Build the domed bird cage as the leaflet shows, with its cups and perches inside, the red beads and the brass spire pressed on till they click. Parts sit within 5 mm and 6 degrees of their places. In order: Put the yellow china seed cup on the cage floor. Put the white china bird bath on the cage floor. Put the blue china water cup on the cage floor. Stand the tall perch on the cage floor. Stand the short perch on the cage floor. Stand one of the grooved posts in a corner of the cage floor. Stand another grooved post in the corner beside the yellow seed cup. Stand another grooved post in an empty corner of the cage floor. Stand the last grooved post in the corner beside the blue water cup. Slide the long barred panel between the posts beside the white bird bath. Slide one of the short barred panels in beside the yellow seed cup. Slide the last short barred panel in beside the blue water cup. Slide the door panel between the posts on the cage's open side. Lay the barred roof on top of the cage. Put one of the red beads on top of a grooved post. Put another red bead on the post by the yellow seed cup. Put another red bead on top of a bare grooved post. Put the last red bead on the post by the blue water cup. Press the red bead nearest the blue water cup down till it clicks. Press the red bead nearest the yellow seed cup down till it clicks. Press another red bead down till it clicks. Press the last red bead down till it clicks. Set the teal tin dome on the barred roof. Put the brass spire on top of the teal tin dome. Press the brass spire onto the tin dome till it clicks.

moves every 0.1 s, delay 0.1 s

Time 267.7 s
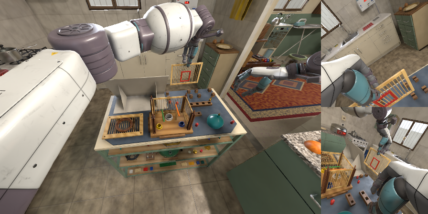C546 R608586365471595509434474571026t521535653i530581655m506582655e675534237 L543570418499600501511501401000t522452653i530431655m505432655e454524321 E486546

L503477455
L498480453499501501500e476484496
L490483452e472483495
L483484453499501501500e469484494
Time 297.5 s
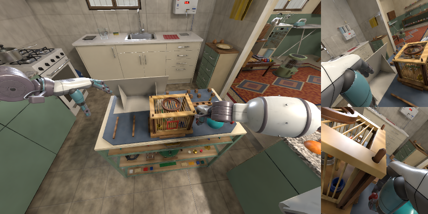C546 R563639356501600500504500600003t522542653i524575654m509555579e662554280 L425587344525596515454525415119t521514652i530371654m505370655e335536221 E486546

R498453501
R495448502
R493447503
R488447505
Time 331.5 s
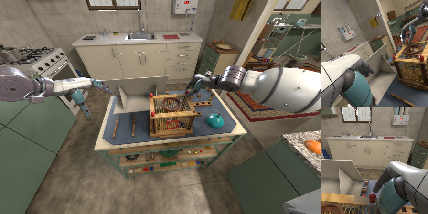C546 R543600383448585509505492600017t521532653i523584655m509554593e662550281 L425587344525596515454525415119t521514652i530371654m505370655e335536221 E486546

R498473504501495498500
R497472508503490497500
R494477513504486496500
R492482518504484496500
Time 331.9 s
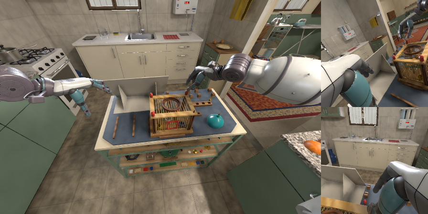C546 R543589385450587507495489599017t521532653i523584655m509554593e662547283 L425587344525596515454525415119t521514652i530371654m505370655e335536221 E486546

R490490521505483496500
R489497521505483496500
R489505519505483495500
R490510517505483495500
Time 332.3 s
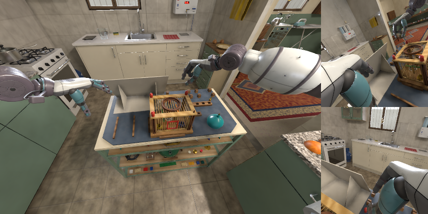C546 R538586393455589500469484594017t521532653i523584655m509555593e657549290 L425587344525596515454525415119t521514652i530371654m505370655e335536221 E486546

R492514514505483496500
R493517512505483496500
R494518510505483496500
R494519508505484496500e488507514
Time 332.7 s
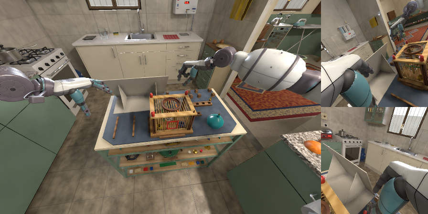C546 R535593399462592496445481581017t521532653i523584655m509555593e651553298 L425587344525596515454525415119t521514652i530371654m505370655e335536221 E486546

R495519506505484495500
R495519505506483495500
R496521504505483495500
R497521503505483495500
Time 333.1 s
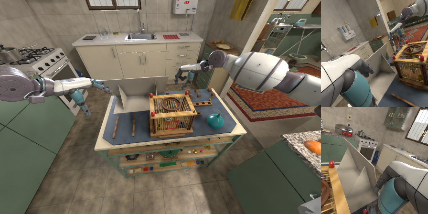C546 R533601402470595495425480563017t521532653i523584655m509555593e646557304 L425587344525596515454525415119t521514652i530371654m505370655e335536221 E486546

R497520502505483496500
R497520502505483496500
R496521502505483495500
R496521502505483495500e484507514
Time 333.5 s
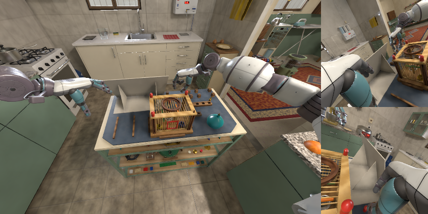C546 R532610403477597496411481541017t521532653i523584655m509555593e640562309 L425587344525596515454525415119t521514652i530371654m505370655e335536221 E486546

R495521503504484495500
R494520504504484495500
R493521504505483495500
R493521504505483495500
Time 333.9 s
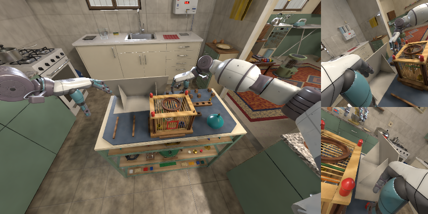C546 R530620404485599498402486516017t521532653i523584655m509555593e633566315 L425587344525596515454525415119t521514652i530371654m505370655e335536221 E486546

R492522505505483495500
R492523506505484495500
R491525507505485495500e476506515
R490525507504486496500e476505514
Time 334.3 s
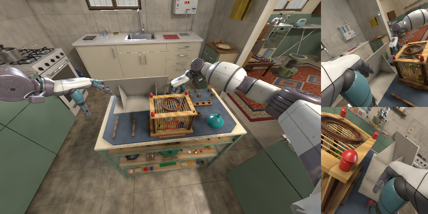C546 R527630406492600502401492490017t521532653i523584655m509555593e623571321 L425587344525596515454525415119t521514652i530371654m505370655e335536221 E486546

R490523507503491497500
R492520506
R495511504500499499500
hold
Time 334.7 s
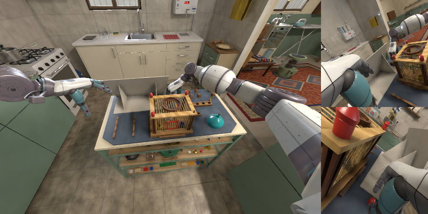C546 R523639409495600505402496479017t521532653i523584655m509555593e615574325 L425587344525596515454525415119t521514652i530371654m505370655e335536221 E486546

hold
hold
R497509503501500500500
R494518506
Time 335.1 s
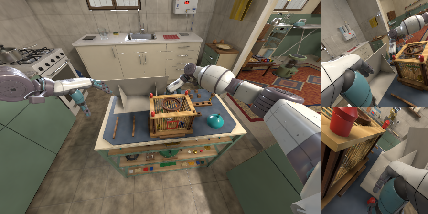C546 R523640410495600505402496479017t521532653i523584655m509555593e613574326 L425587345525596515454525415119t521514652i530371654m505370655e335536221 E486546

R492522507
R493518506
R496510503
R499503501
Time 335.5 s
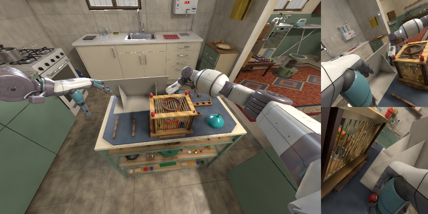C546 R520648412495600505402496479017t521532653i523584655m509555593e608578327 L425587344525596515455525415119t521514652i530371654m505370655e335536221 E486546

hold
hold
Rt500502500i500498500
Rt500505500i501495500
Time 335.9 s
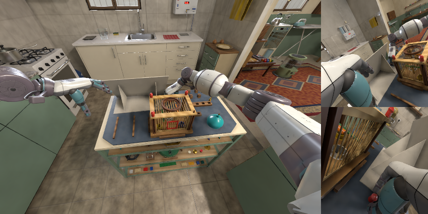C546 R520648412495600505402496479016t521532653i523584655m509555593e608579328 L425587345525596515454525415119t521514652i530371654m505370655e335536221 E486546

Rt500505500
Rt500505500i501495500
Rt500505500i500495500
Rt500504500
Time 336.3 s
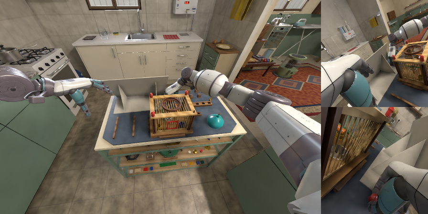C546 R520648412495600505402496479008t522538653i524578655m509555593e608579328 L425587345525596515454525415119t521514652i530371654m505370655e335536221 E486546

Rt499505500i500495500
Rt500502499i501497499
Rt501506498i501493498m500500497
R500500500t502511496i502490496m500499496
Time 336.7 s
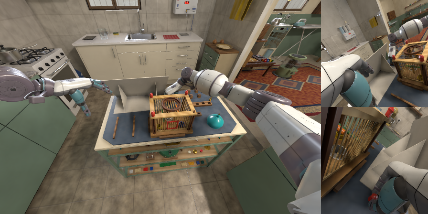C546 R520648412495600505402496479004t521540653i524576655m509555593e608578328 L425587345525596515454525415119t521514652i530371654m505370655e335536221 E486546

R500499500i501490497m500499496
R502494498t501511497i501489497m500500496
R505489496m500500496e509492499
R506487496i502489497m500500496
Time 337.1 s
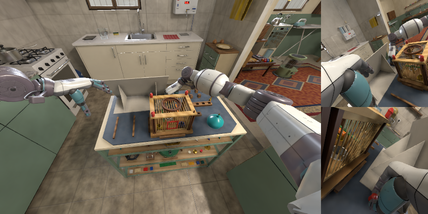C546 R521647412495600505402496479002t521542653i524575655m509554587e609578327 L425587344525596515454525415119t521514652i530371654m505370655e335536221 E486546

R504488496m500500496
R503494497
R501498499m500500496
hold
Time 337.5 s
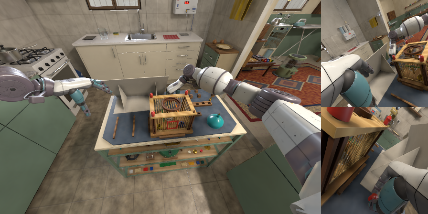C546 R522642410495600506402496479003t521541653i524575655m509554582e612575327 L425587345525596515454525415119t521514652i530371654m505370655e335536221 E486546

hold
R503490497t502511497m500501498
R507477493
R513464489
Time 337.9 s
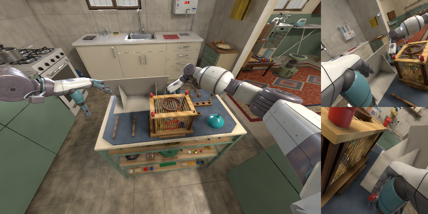C546 R523639409495600505402496479003t521541653i524575655m509555579e613575326 L425587344525596515454525415119t521514652i530371654m505370655e335536220 E486546

R517457485500501500500e526479491
R518452483500504500500e531476487
R518452482499507500500e532478483
R518452482499510500500e531479481
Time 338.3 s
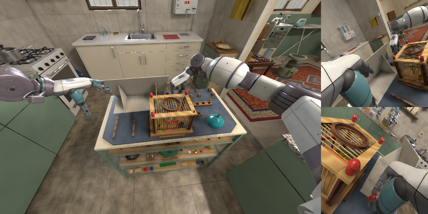C546 R530620403496600507402497483003t521541653i524575655m509555579e624566322 L425587344525596515454525415119t521514652i530371654m505370655e335536221 E486546

R518451482499511500500e531478479
R517451480500512501500e530478478
R514453477500512501500e528478478
R511452475500513500500
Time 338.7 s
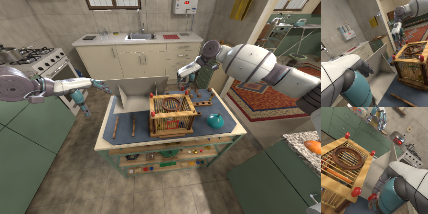C546 R538600395497600508400497500003t521541653i524575655m509555579e638557313 L425587344525596515455525415119t521514652i530371654m505370655e335536221 E486546

R508454472499513500500
R502456469499513500500
R497460465500513500500
R496466459500513500500
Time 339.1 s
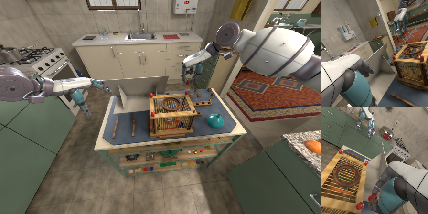C546 R540580382499600508402497520003t521541653i524575655m509555579e648548303 L425587344525596515454525415119t521514652i530371654m505370655e335536221 E486546

R498473454500513501500
R504487450499513501500e523486467
R510501449499512501500
R513518453499512500500
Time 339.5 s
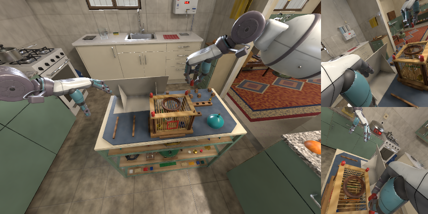C546 R541571362500600509408497539003t521541653i524575655m509555579e657542292 L425587344525596515455525415119t521514652i530371654m505370655e335536221 E486546

R514531461500511500500
R510541474500509500500
R506545485499507501500
R502538493499504500500t503511497m500501500
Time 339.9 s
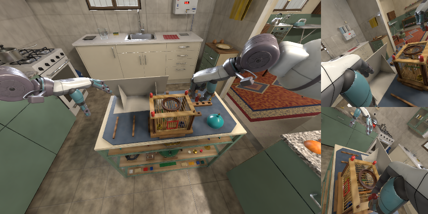C546 R545585347501600509415496552003t521541653i524575655m509555579e666541275 L425586344525596515455525415119t521514652i530371654m505370655e335536221 E486546

R501527498500501500500
R500513500
hold
R500500500
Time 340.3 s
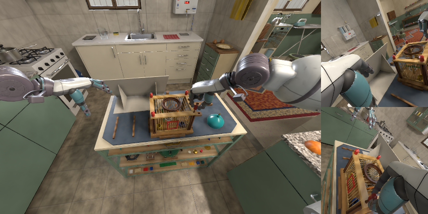C546 R546594346501600509416496554004t522541653i524575655m509556578e667542272 L425587344525596515454525415119t521514652i530371654m505370655e335536220 E486546

hold
hold
R500503500
R501506500501500501500
R501507500
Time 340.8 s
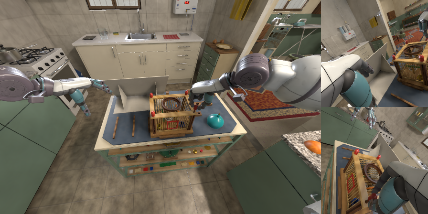C546 R546595346501600509416496554004t522541653i524575655m509556578e667542272 L425587344525596515454525415119t521514652i530371654m505370655e335536221 E486546

R500507499
R500507500
R500506500
R500504500
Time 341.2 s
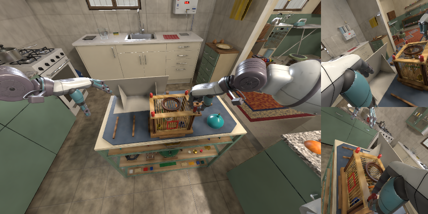C546 R546598346500600510416495554004t522541653i524575655m509556578e667542271 L425587344525596515454525415119t521514652i530371654m505370655e335536221 E486546

hold
hold
hold
R500502501
R500504501
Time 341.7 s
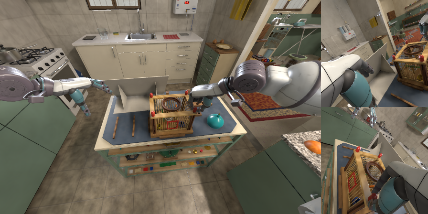C546 R546599346500600510416495554004t522541653i524575655m509556578e667542271 L425587344525596515454525415119t521514652i530371654m505370655e335536221 E486546

hold
hold
hold
Rt501505499i500495499
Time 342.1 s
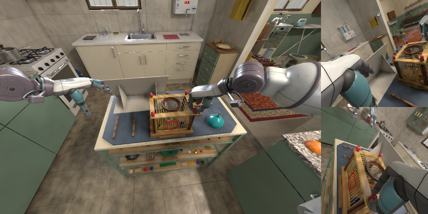C546 R546600346500600510416495554004t522541653i524575655m509556578e667542271 L425587344525596515454525415119t521514652i530371654m505370655e335536221 E486546

Rt499500500i500499500
Rt500499500i500501500
hold
Rt500499500i500501500
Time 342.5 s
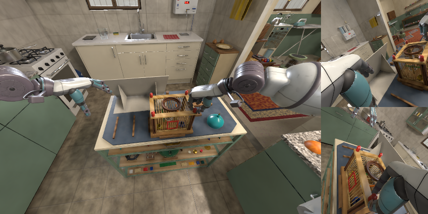C546 R546600346500600510416495554006t522540653i524576655m509556579e667542271 L425587344525596515454525415119t521514652i530371654m505370655e335536221 E486546

hold
Rt500495500i499505500m500500501
Rt500493500i499507500m500501504
Rm500498508
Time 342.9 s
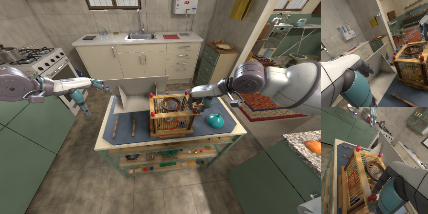C546 R546600346500600510416495554011t522537653i523579655m509556579e667542271 L425587344525596515454525415119t521514652i530371654m505370655e335536221 E486546

Rm499498510
hold
Rt500499500m500501504
Rm500500503
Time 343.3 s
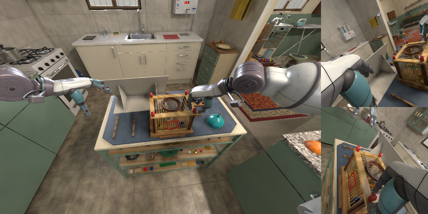C546 R546600346500600510416495554017t522532653i523584655m508554590e667542271 L425587344525596515454525415119t521514652i530371654m505370655e335536221 E486546

hold
Rm500500502
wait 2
R500490500
R501479499
R508471494
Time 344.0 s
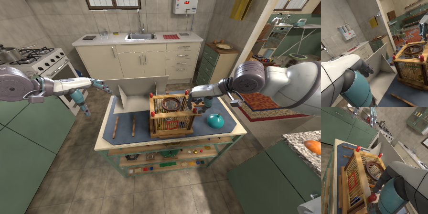C546 R546599346500600510416495554017t522532653i523584655m509555592e667542271 L425587344525596515454525415119t521514652i530371654m505370655e335536220 E486546

R515468490
R515467490498500500500
R508470493495500500500
R494480501494500500500
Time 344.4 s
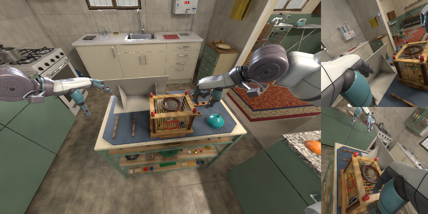C546 R551585343500600509416495554017t522532653i523584655m509555592e670538265 L425586344525596515454525415119t521514652i530371654m505370655e335536221 E486546

R483493509494500500500
R483512512
R490527511498500500500e494505515
R496529506
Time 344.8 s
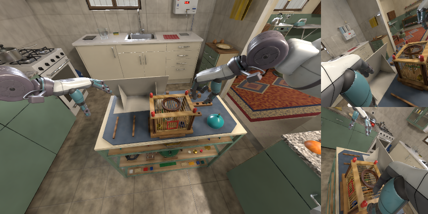C546 R547582344500600502416499554017t522532653i523584655m509555592e667540273 L425587344525596515455525415119t521514652i530371654m505370655e335536220 E486546

R500522502
R501513500
R500504501
hold
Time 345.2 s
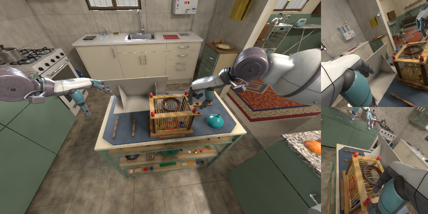C546 R545592347500600501416499554017t522532653i523584655m509555592e666542275 L425587345525596515454525415119t521514652i530371654m505370655e334536221 E486546

hold
Rt500502500i500497500
Rt500505500i501494500
Ri501493500
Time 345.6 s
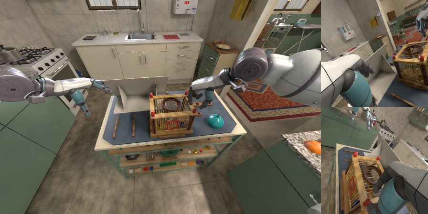C546 R545592347500600501416499554016t522532653i523583655m509555592e666542275 L425587344525596515454525415119t521514652i530371654m505370655e335536221 E486546

Rt500504500i501493500
Rt499504500i500494500
Rt499504500i500494500
Rt500504500i501494500
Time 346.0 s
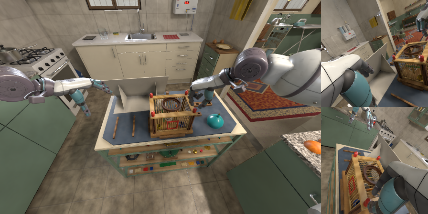C546 R546592347500600501416499554006t522538653i524575655m509555593e666542275 L425587344525596515454525415119t521514652i530371654m505370655e335536221 E486546

Rt500504500i501493500
Rt500504500i501494500
Rt500504500i500495499
R500501500t500505500
